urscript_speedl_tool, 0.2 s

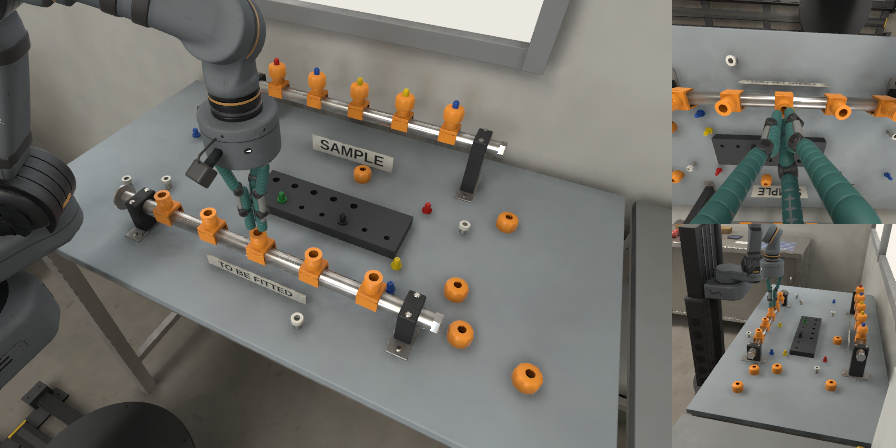R -121 477 477, 0 100 1, -95 0 -32, 6. Base. Camera 600, 0 71 70, 100 -1 0

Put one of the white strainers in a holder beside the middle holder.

speedl(in_tool([0.005, 0.006, 0.038, 0.00, 0.00, 0.00]), a=5)
rq_move(239)
set_base([0.000, 0.000, 0.00])
